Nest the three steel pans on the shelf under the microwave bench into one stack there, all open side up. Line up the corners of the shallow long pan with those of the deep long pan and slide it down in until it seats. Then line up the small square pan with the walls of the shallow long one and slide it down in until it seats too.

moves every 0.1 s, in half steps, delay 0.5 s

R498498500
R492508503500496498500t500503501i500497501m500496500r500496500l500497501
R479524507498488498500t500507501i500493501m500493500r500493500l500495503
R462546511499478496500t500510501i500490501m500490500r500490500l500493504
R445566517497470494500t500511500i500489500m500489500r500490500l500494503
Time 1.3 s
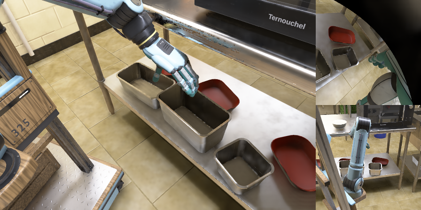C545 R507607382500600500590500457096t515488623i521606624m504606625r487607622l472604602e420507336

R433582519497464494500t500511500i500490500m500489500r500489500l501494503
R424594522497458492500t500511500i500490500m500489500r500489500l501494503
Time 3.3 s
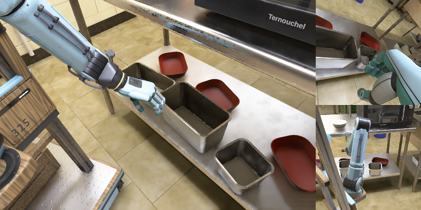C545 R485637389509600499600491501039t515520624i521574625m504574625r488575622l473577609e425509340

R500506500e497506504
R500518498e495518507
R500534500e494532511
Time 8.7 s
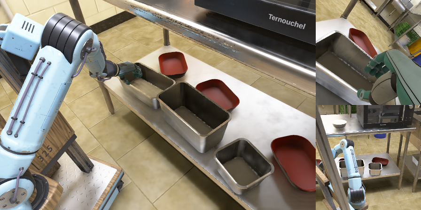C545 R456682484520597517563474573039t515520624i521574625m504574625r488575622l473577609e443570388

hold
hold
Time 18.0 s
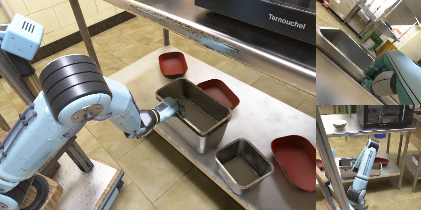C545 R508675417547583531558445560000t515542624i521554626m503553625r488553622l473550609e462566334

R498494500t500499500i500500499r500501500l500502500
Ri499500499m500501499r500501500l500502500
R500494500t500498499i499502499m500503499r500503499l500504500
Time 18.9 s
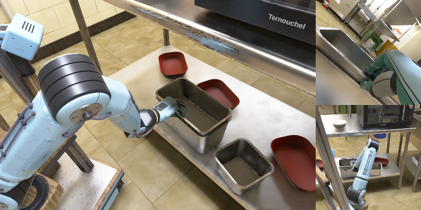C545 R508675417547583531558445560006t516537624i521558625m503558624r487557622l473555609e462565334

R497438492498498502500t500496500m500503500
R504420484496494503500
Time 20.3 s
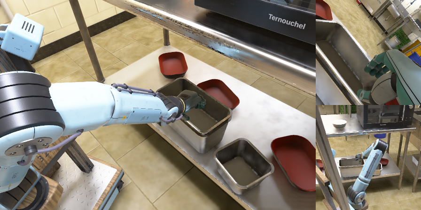C545 R523659400521597515546476585039t515520624i521574625m504574625r487574622l473576609e452561307

R586502411483456506500
R587510409483454506500
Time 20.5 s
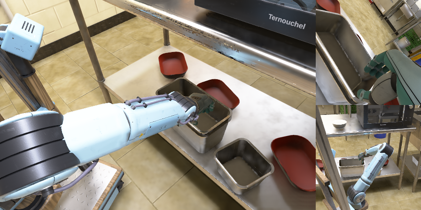C545 R529659393516598510538485591039t515520624i521574625m504574625r487574622l473576609e458570296

R587526409489454507500
R587542409495452505500
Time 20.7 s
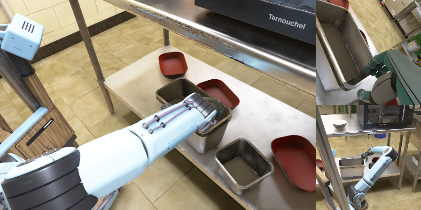C545 R536659385513599506526491596040t515520624i521574625m504574625r487574622l473576609e463580289

R582562410501454504500
R578576413507456505500
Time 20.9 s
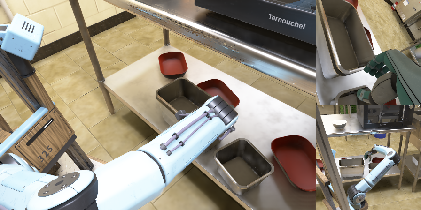C545 R544659378511599503514496599040t515520624i521574625m504574625r487574622l473576609e468589286

R571582423512460504500
R561582431512464504500
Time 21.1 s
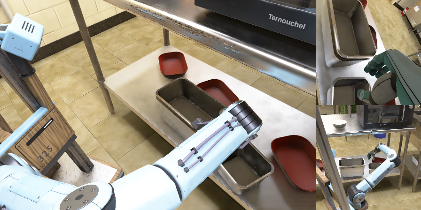C545 R551660370509600500501500600040t515520624i521574625m504574625r487574622l473576609e473598287

R543572451510474503500
R526558469506484501500
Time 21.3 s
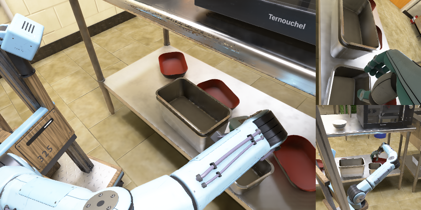C545 R558665363508600501488500599040t515520624i521574625m504574625r487574622l473576609e478607289

R512536485502492500500
hold
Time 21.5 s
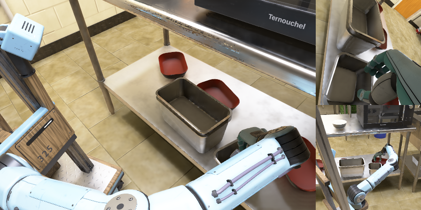C545 R564671356506600505476496597040t515520624i521574625m504574625r487574622l473576609e483617293

hold
hold
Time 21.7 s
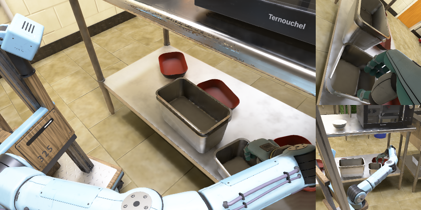C545 R568678352504599509468492594040t515520624i521574625m504574625r487574622l473576609e487626299

R500498500
hold
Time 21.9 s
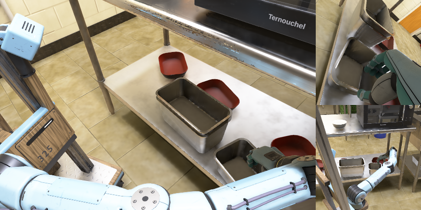C545 R570682350504599511465491593040t515520624i521574625m504574625r487574622l473576609e488629302

hold
R500516500
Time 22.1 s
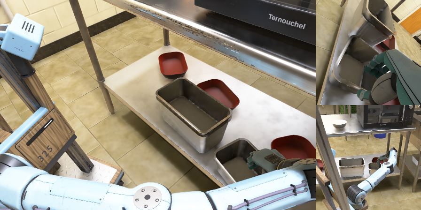C545 R570683350504599511465491593040t515520624i521574625m504574625r487574622l473576609e488630303

R500536500
R498558500
R498568500
R498564500
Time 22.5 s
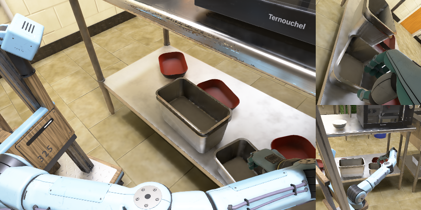C545 R570683350504599511465491593040t515520624i521574625m504574625r487574622l473576609e488630303

R500552500
R500534502
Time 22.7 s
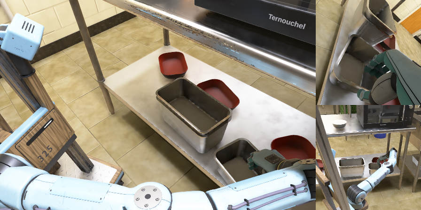C545 R570685350504599510465491593040t515520624i521574625m504574625r487574622l473576609e489631303

hold
hold
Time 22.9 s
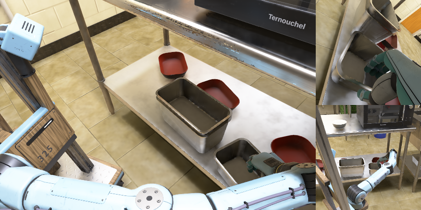C545 R570691350504599510465491593040t515520624i521574625m504574625r487574622l473576609e489634303

R498498500
hold
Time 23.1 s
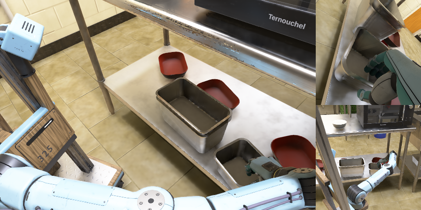C545 R570696350504599511465491593040t515520624i521574625m504574625r487574622l473576609e489637303

hold
Rt500505500i500496500m500496500r500496500l500497500
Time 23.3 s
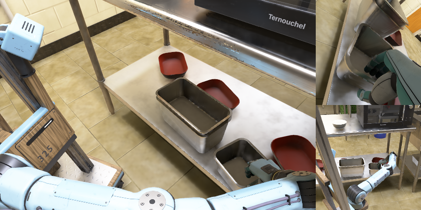C545 R570698350504599511465491593040t515520624i521574625m504574625r487574622l473576609e489638303

Rt500506500i500495500m500495500r500495500l500496500
Rt500506500i500495500m500495500r500495500l500496500
Rt500505500i500495500m500495500r500495500l500495500
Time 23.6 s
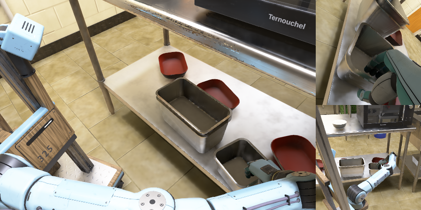C545 R570698350504599510465491593040t515520624i521574625m504574625r487574622l473576609e489638303

Rt500504500i500495500m500495500r500495500l500495500
Rt500504500i500495500m500495500r500495500l500495500
Rt500504500i500495500m500494500r500495500l500495500
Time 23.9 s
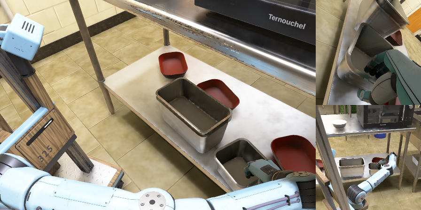C545 R570698350504599511465491593036t515522624i521572625m504573625r487573622l473575609e489638303

Rt500504500i500495500m500495500r500495500l500495500
Rt500504500i500494500m500494500r500495500l500494500
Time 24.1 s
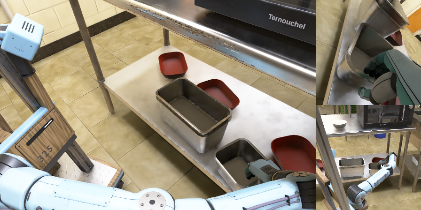C545 R570698350504599511465491593029t515525624i521569625m504569625r487569622l473573609e489638303

Rt500505500i500494500m500494500r500495500l500494500
Rt500505500i500494500m500494500r500494500l500494500
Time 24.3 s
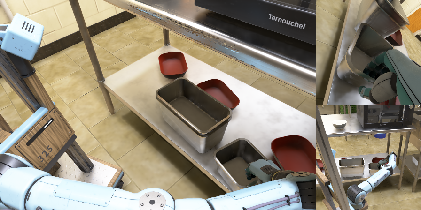C545 R570698350504599511465491593023t515528624i521566626m504566626r487566622l473569609e489638303

Rt500505500i500494500m500494500r500494500l500494500
Rt500505500i500494500m500494500r500494500l500494500
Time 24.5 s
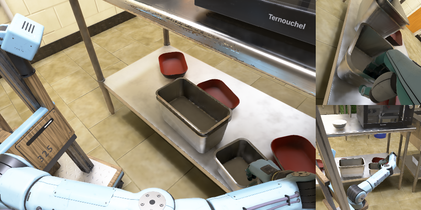C545 R570698350504599511465491593018t515530624i521563626m504563626r487563622l473566609e489638303

Rt500505500r500495500l500495500
Rt500508497i500496498m500498498r500498499l500494500
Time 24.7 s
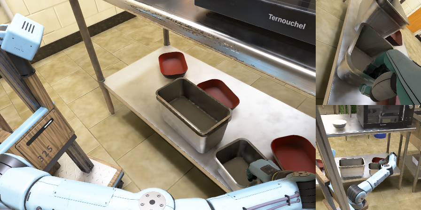C545 R570698350504599511465491593012t515532625i521559626m504560626r487560622l473563609e489638303

Rt502522490i499489494m500495496r501496498
R500496500502500500500t504535481i498483490m501492494r501494497
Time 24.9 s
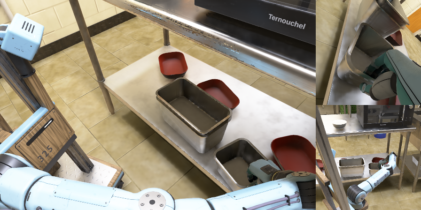C545 R570698350504599511465491593005t515535625i521556626m504556626r487557622l473559610e489638303

R500490500504502501500t505536480i498481490m501490495r501495498l501497499
R500484500510504503500i498479489l501497499
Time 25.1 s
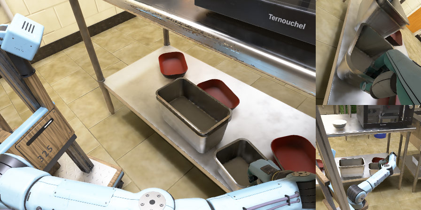C545 R570698350504599511465491593001t515537625i521553626m504553626r487554622l472555610e489638303

R500480498516508504500t504534481
R501478496523512507500i498478489
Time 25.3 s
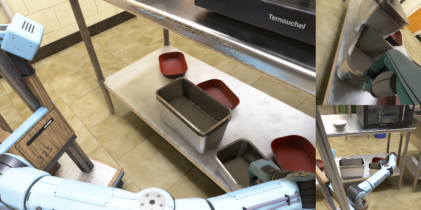C545 R570698350504599511465491593000t515537625i521551626m504553626r487553622l472553610e489638303

R499474494531516508500
R499464494537520511500e487530458
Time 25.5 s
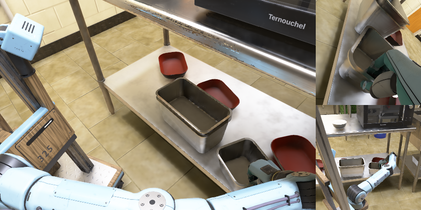C545 R570698350504599511465491593000t516540623i522552625m504552624r488551621l472551610e489638303

R499452494539520511500t503532482i499475487e484528454
R501432494533518510500
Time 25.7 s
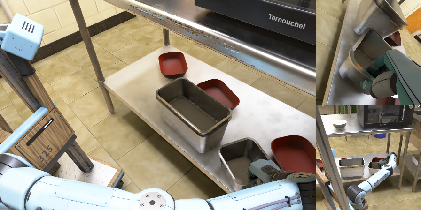C545 R570697350503599514466488593000t516541623i521553625m504552625r488550621l473549609e489638303

R501408496524510505500
R500398498
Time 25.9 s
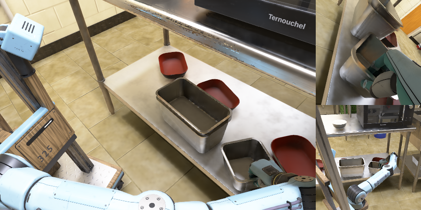C545 R570695350502598520469481593000t516541623i520554626m504551625r488550621l473548609e488640300

R498408498506502501500
R498434500
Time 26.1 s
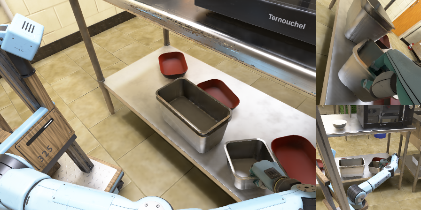C545 R570693350500595530475471592000t517542623i520554626m504551625r488549620l473549609e487642296

R498462500
Rt501531483r500499500l500499500
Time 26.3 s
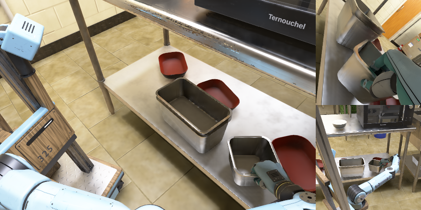C545 R570687350499592538481462591000t517542623i520554626m504551625r488549620l473549609e486642294

hold
hold
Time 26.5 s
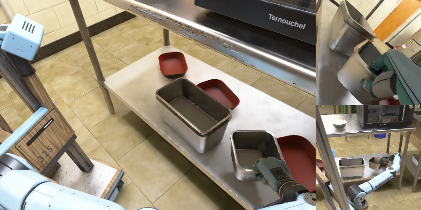C545 R570679350499591541482459589000t517542623i520554626m504551625r488549620l473549609e486638293

hold
hold
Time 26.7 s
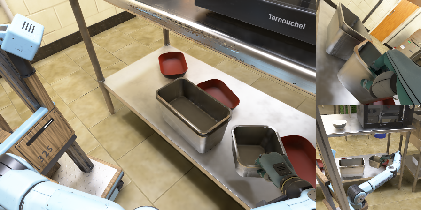C545 R570674349499591541482459589000t517542623i520554626m504551625r488549620l473549609e485636293

hold
R500494502
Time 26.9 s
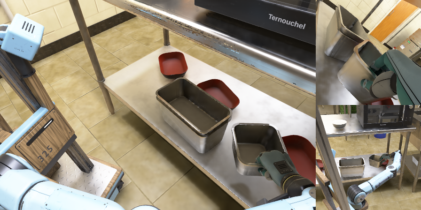C545 R570673349499591542482459589000t517542623i520554626m504551625r488550621l472549609e485636293

hold
hold
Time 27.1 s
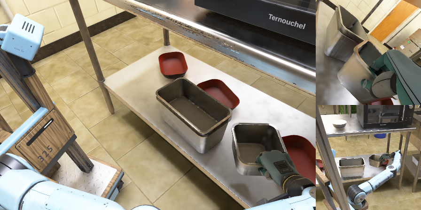C545 R570673350499591542482459589000t517542623i520554626m504551625r488550621l472549609e485636293

hold
R487478506502498498500
R476456511501496496500
R461428519501494494500t500531483i499474487l502499499
R450408526499490494500
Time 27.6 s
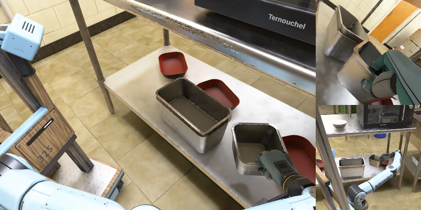C545 R570673350499591542482459589000t517542623i520554626m504551625r488550621l472549609e485635293

R441392531499488494500e473442460
R437384536499486494500e474436466
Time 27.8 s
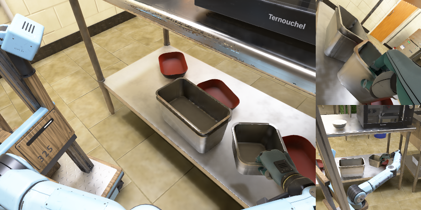C545 R570673350499591542482459589000t517542623i520554626m504551625r488550621l472549609e485635293

R432386543501484494500
R428394555501480494500
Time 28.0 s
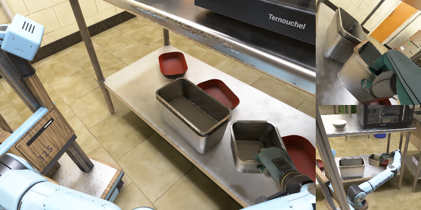C545 R567668351499591541480459589000t517542623i520554626m504551625r488550621l472549609e484632289

R426418575502472498500
R427444593502464502500
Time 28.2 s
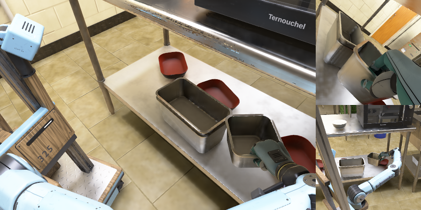C545 R563660354500591541476460589000t516542623i520554626m504551625r488550621l473549609e481627286

R433476608503458506500
R440502615503454508500
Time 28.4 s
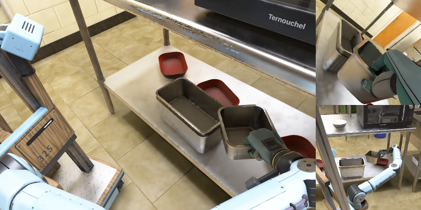C545 R558651357500592540472461588000t516542623i520554626m504551625r488550621l473549609e479621283

R448520622503456506500
R453526627503458504500t499530483l500499499
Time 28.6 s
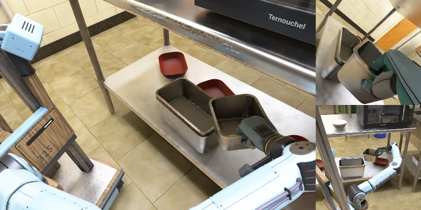C545 R552643362498592540466462586000t516542623i520554626m504551625r488550621l473549609e478616284

R459526630504460503500e541534616
R465522630504464501500
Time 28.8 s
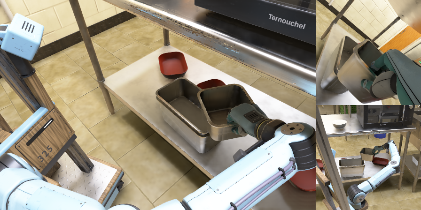C545 R546640370493591540457461581000t516542623i520554626m504551625r488550621l473549609e480615288

R469518627504470497500
R477514616505476495500
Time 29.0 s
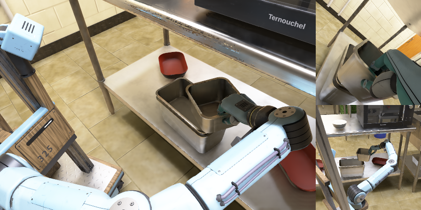C545 R541642380486591539448460575000t516542623i520554626m504551625r488550621l473549609e484617296

R481510594505482493500
R489506571505488495500
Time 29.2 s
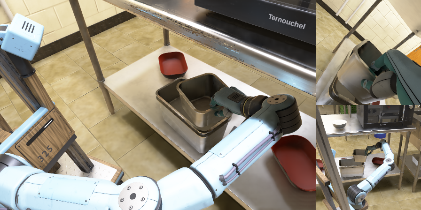C545 R538644390481591538440459568000t516541623i520554626m504551625r488550621l472549609e487619305

R492502543503492496500
R495498522502496498500
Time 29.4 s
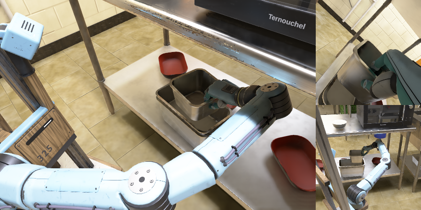C545 R535646401477590537433458562000t516541623i520554626m504551625r488550621l472549609e490621315

hold
hold
